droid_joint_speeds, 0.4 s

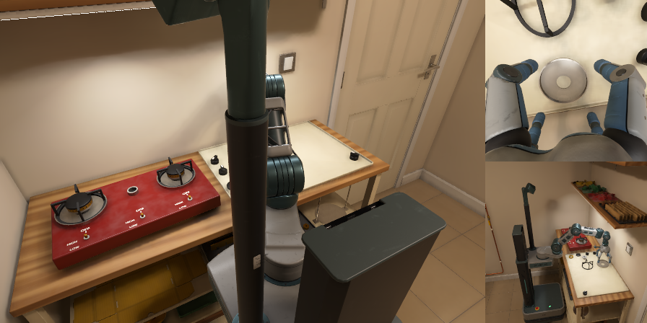R joints 28 -11 38 69 0 73 -50, 657 -217 76, -1 0 -100, 84 54 0, 135, tips 0 -77 158, 77 0 158, 0 77 158, -77 0 157. Torso joints 549. Base. Camera -341 304 711, 74 -35 -57, -45 -89 -3

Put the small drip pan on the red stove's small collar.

[0.01, 0.01, 0.04, 0.01, 0.00, -0.05, -0.02, 0.15, 0.000, 0.000, 0.000, 0.000, 0.000, 0.000, 0.000, 0.000, 0.000, 0.000, 0.000, 0.000, 0.000, 0.000, 0.000, 0.000]
